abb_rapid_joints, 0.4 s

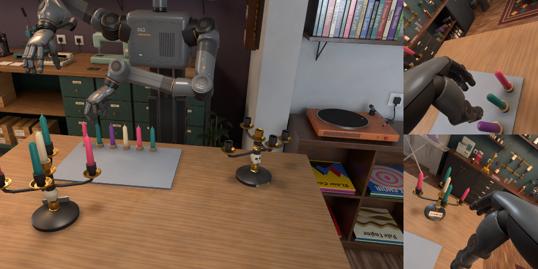R joints 47 119 -44 139 74 -41 66, 522 -299 1254, 15 13 -98, 99 -8 14, 96, tips 17 -13 122, 29 106 123, 6 107 125, -18 107 121. L joints 48 13 -76 110 18 -79 59, 392 -194 1020, 0 -1 -100, -76 65 0, 43, tips 17 -17 123, 26 -76 124, 6 -76 124, -13 -40 66. Torso joints 792. Camera 1569 350 1557, -89 -8 -44, -11 99 3
T_ROB_R: MoveAbsJ [47.1,118.6,-44.1,138.7,74.4,-41.3,65.5], vmax, fine, tool0;
T_ROB_R: g_MoveTo 96.0;
T_ROB_R: Set_thumb [16.9,-12.7,121.9];
T_ROB_R: Set_index [29.1,106.0,123.5];
T_ROB_R: Set_middle [5.6,107.0,124.6];
T_ROB_R: Set_ring [-18.0,106.8,121.1];
T_ROB_L: MoveAbsJ [47.8,13.5,-76.5,110.4,17.7,-78.9,59.3], vmax, fine, tool0;
T_ROB_L: g_MoveTo 42.9;
T_ROB_L: Set_thumb [16.7,-16.8,123.1];
T_ROB_L: Set_index [26.2,-75.9,124.1];
T_ROB_L: Set_middle [5.6,-76.5,124.5];
T_ROB_L: Set_ring [-13.1,-40.2,66.3];
Set_torso [792.4];

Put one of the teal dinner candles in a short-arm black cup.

T_ROB_R: MoveAbsJ [46.8,118.5,-44.3,138.8,73.6,-41.0,65.9], vmax, fine, tool0;
T_ROB_L: MoveAbsJ [45.9,11.4,-80.8,105.0,13.8,-74.3,61.5], vmax, fine, tool0;
T_ROB_L: g_MoveTo 31.1;
T_ROB_L: Set_thumb [16.7,-21.8,123.1];
T_ROB_L: Set_index [26.0,-70.0,124.1];
T_ROB_L: Set_middle [5.6,-68.8,124.5];
T_ROB_L: Set_ring [-13.3,-40.3,65.6];
Set_torso [795.0];
